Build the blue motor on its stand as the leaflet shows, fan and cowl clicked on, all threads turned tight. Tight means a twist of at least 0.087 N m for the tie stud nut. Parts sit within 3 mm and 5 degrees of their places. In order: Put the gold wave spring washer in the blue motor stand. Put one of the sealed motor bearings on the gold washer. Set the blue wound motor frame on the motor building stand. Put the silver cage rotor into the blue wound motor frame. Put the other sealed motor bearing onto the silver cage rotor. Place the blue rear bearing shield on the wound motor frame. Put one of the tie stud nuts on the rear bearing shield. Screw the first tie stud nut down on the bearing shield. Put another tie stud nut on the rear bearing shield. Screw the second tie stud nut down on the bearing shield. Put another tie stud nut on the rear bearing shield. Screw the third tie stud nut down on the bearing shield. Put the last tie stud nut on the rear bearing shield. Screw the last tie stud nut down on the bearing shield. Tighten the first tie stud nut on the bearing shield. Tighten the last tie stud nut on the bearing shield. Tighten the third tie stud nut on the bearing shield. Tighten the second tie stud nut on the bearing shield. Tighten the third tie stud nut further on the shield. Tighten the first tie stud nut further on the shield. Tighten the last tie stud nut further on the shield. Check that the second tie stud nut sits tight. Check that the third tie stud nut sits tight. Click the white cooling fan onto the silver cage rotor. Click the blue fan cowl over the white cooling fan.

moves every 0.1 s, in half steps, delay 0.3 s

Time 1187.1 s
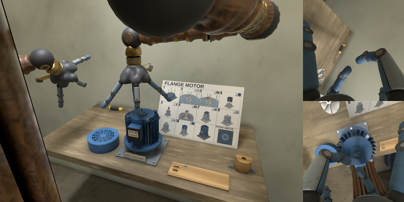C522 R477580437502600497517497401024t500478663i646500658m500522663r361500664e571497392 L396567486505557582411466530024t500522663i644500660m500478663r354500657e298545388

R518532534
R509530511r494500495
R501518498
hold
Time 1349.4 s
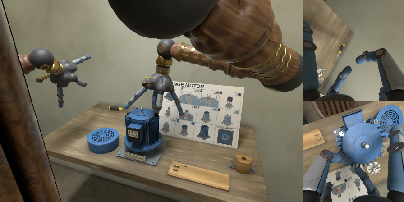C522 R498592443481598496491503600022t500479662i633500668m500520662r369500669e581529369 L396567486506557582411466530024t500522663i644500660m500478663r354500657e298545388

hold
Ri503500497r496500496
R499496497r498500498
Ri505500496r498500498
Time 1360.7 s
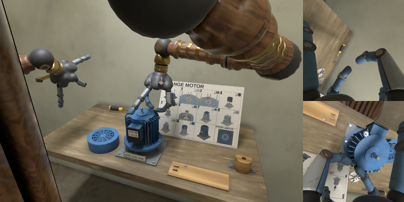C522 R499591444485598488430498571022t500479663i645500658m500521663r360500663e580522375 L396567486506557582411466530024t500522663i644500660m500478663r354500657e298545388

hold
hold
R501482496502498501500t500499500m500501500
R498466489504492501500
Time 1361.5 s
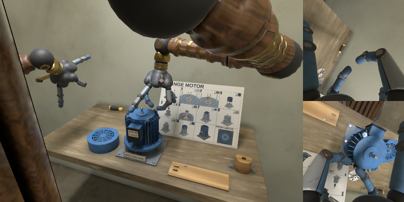C522 R498587443485598489428496569024t500478663i646500657m500521663r354500658e581521374 L396567486506557582411466530024t500522663i644500660m500478663r354500657e298545388

R477482437529424488500e520472484
R478488440529428485500e517468489
R482510452522444488500
R489534466514462490500
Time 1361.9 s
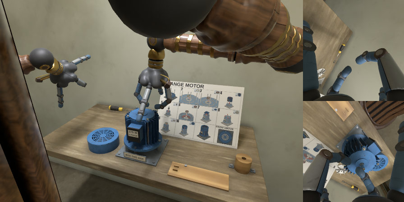C522 R494582432490599505404489526024t500478663i646500657m500522663r354500658e586516369 L396567486506557582411466530024t500522663i644500660m500478663r354500657e298545388

R495540482506482494500
R500534493
R502518497
R501504498500500500500
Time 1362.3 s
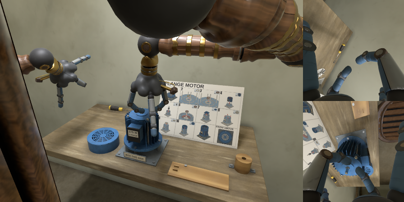C522 R490584423495598519402498482024t500478663i646500657m500522663r354500658e589512367 L396567486506557582411466530024t500522663i644500660m500478663r354500657e298545388

hold
hold
R502502497t500503500m500497500
R502506497499500502500t500502499i499500501m500496498
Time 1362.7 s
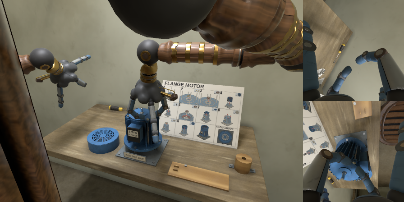C522 R490589422495598520402499479024t500478663i646500657m500522663r354500658e589515367 L396567486506557582411466530024t500522663i644500660m500478663r354500657e298545388

R502510497t500508494i495500504m500487491r503500503
R501508498t500501500i500500501m500498499r501500500
R499504497t500506497i497500503m500492495r502500502
Rt500498504i503500498m500505505r498500498
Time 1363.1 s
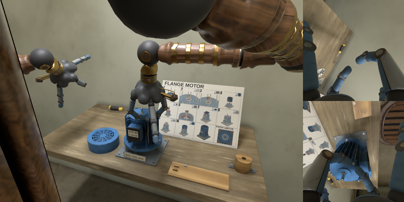C522 R490590422495598519402499479019t500480662i646500658m500519662r354500658e589515366 L396567486506557582411466530024t500522663i644500660m500478663r354500657e298545388

Rt500501500i499500500m500498500r501500500
Rt500497503i502500498m500505505r499500499
Rt500501501m500500502
R502500497t500503501m500498502
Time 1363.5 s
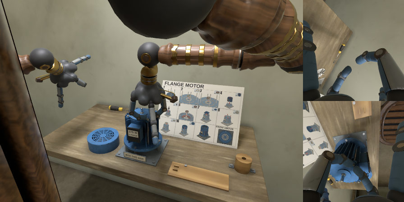C522 R490591422495598519402499479010t500484661i645500659m500514660r355500659e589516366 L396567486506557582411466530024t500522663i644500660m500478663r354500657e298545388

R502502497t500505501m500496501
Rt500505500m500495500
Rt500505500m500495500
Rt500505500m500500499
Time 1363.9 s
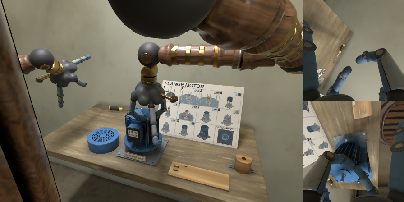C522 R490591422495598519402499479009t500485663i643500660m500514663r356500659e589516366 L396567486506557582411466530024t500522663i644500660m500478663r354500657e298545388

Rt500502498i502500498m500496497r499500499
Rt500502497i499500500m500494495r502500501
Ri497500502r504500503
Ri497500502r504500503
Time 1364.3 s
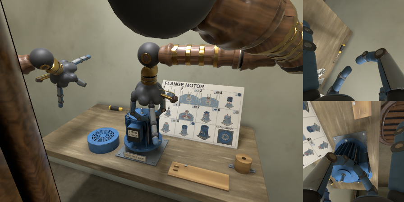C522 R490591422495598519402499479003t500490664i643500660m500512664r356500659e589516366 L396567486506557582411466530024t500522663i644500660m500478663r354500657e298545388

Rt500503497i498500501m500493495r502500502
Rt500504497i499500500r501500501
Rt500505496i500500499m500492494r501500501
Ri501500499m500491494r503500502
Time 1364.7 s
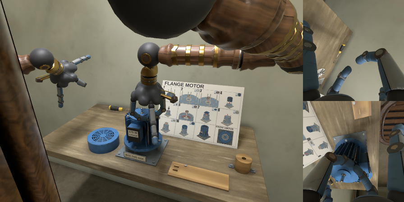C522 R490591422495598519402499479004t500489663i635500667m500512663r365500666e589516366 L396567486506557582411466530024t500522663i644500660m500478663r354500657e298545388

Ri501500499r504500503
Rt500506495i503500498m500489492
R501500498502502501500t500507495i507500495r499500499
Ri510500493m500488491r496500497
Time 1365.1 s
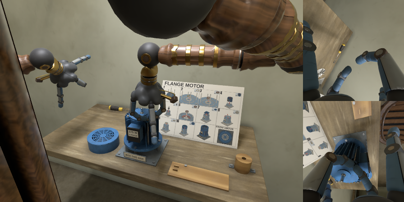C522 R490591422494598519402499479004t500489663i628500672m500512663r367500668e589516366 L396567486506557582411466530024t500522663i644500660m500478663r354500657e298545388

R501500498500502500500t500508494i509500493m500487491r495500496
R501500498500504500500i508500494m500486490r494500495
Rt500509493m500486489
R501500498500502500500m500485489
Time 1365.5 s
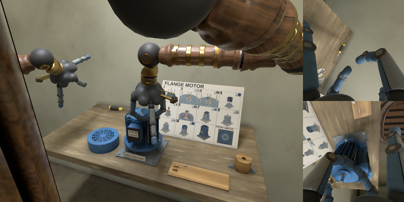C522 R490591422494598520402498480003t500489663i632500669m500512663r368500669e589517365 L396567486506557582411466530024t500522663i644500660m500478663r354500657e298545388

R501502498500502500500t500510492m500484488
R501502498500504500500
Rt500511491i502500498m500483486
R501502498500502500500
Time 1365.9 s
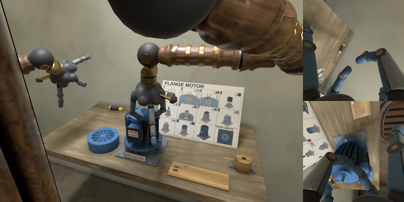C522 R490591422495598520402498482003t500489663i635500667m500512663r368500669e589517366 L396567486506557582411466530024t500522663i644500660m500478663r354500657e298545388

R501502498500502500500i502500498m500481485r495500496
R501502498500502500500t500512490m500481484
R501502498499502502500
R501502498499504502500t500513489i505500497m500479483r496500497
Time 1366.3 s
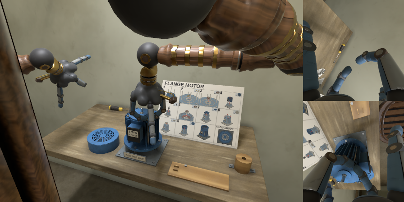C522 R490591422495598519401498484003t500489663i632500669m500512663r368500669e588517366 L396567486506557582411466530024t500522663i644500660m500478663r354500657e298545388

hold
R501502498502502501500t500514488m500478481
R501502498502502501500i500500499
R501502498500504500500i497500502m500477480r497500498
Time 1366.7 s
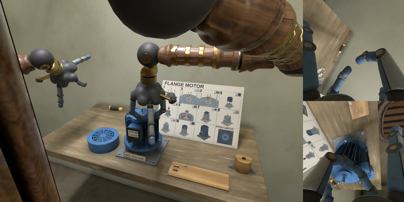C522 R490591422495598519401498487003t500489663i633500668m500512663r368500669e588518366 L396567486506557582411466530024t500522663i644500660m500478663r354500657e298545388

Rt500515487i495500503m500476479
R501502498500502500500i493500504m500476478r498500498
R501502498500502500500t500516486m500475478
R501502498500502500500i494500503m500474477
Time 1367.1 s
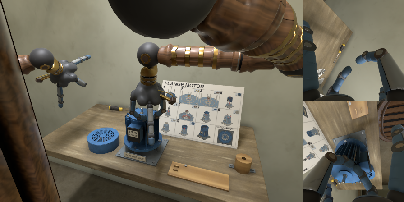C522 R490591422495598519401497489003t500489663i633500668m500512663r367500669e588518366 L396567486506557582411466530024t500522663i644500660m500478663r354500657e298545388

R501502498500504500500t500517485i496500502m500474476r505500503
Ri497500502m500473475r507500504
R501502498500502500500
R501502498500502500500t500518484i498500501m500472474r506500504
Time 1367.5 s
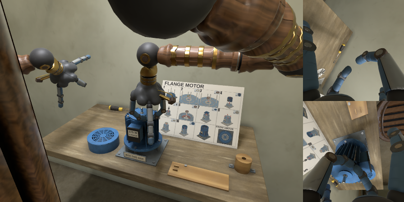C522 R490591422496598519401497490003t500489663i626500672m500512663r366500667e588518366 L396567486506557582411466530024t500522663i644500660m500478663r354500657e298545388

R501502498500502500500t500519483i498500501m500471473r506500503
R501502498500504500500
R501502498500506500500t500519482i498500501m500470471
R501502498500506500500t500520482m500470470r502500501
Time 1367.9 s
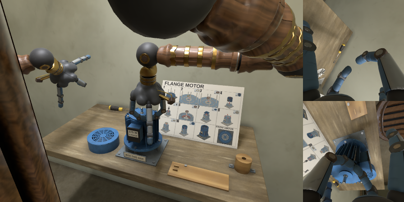C522 R490591422496598519400498492003t500489663i623500673m500512663r374500672e588519366 L396567486506557582411466530024t500522663i644500660m500478663r354500657e298545388

R501502498502506501500
R501502498501508503500t500520481i498500501m500469469r502500501
R501502498499508502500t500521480i498500501m500468468r502500501
R501502498500508500500
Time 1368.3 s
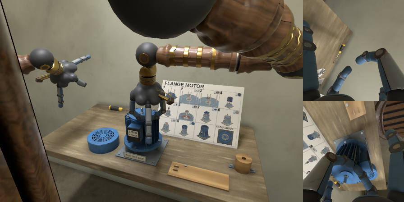C522 R490591422497598519400498496003t500489663i621500674m500512663r379500674e587519366 L396567486506557582411466530024t500522663i644500660m500478663r354500657e298545388

R501502498500508500500t500521479i498500501m500467466r502500501
R501502498500508500500
R501502498499508502500t500522478i497500501m500466464r503500501
R501502498499508502500
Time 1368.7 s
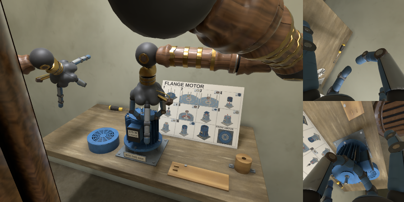C522 R490591422497598519400497502003t500489663i620500675m500512663r381500675e587521366 L396567486506557582411466530024t500522663i644500660m500478663r354500657e298545388

R501502498500508500500
R501502498500506500500
R501502498499506502500
R501502498499508502500
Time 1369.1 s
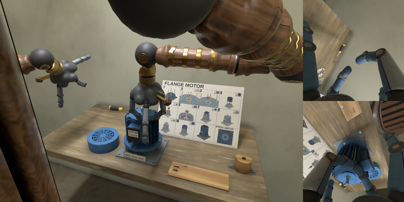C522 R490591422498598519400496508003t500489663i616500676m500512663r384500676e587522366 L396567486506557582411466530024t500522663i644500660m500478663r354500657e298545388

R501502498500508500500
R501502498500508500500
R501502498499508502500
R501502498499508502500i499500501r501500501
